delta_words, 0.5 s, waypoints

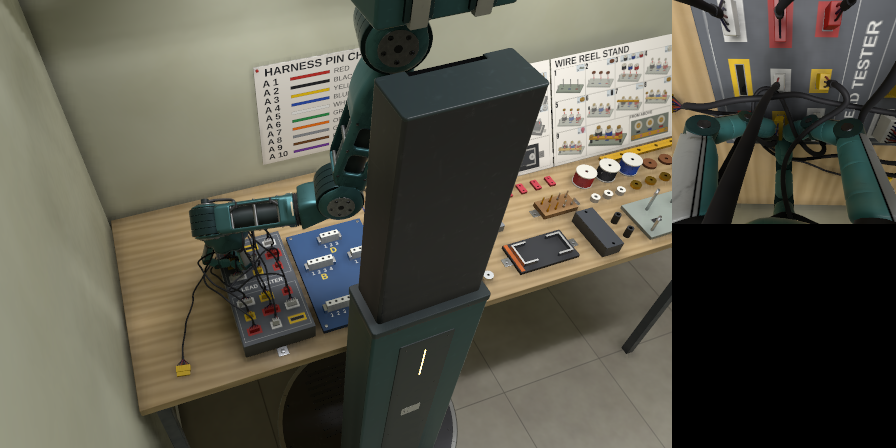R -223 1089 842, 1 100 2, -16 2 -99, 9, tips 0 -19 137, 7 4 137, -10 6 136. Base. Camera 1924, 1 75 67, 100 -2 0

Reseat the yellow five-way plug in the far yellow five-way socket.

R right 1 down 6 near 1 tipaway 0 close 9t500508496i493496493m507496495 B500500500
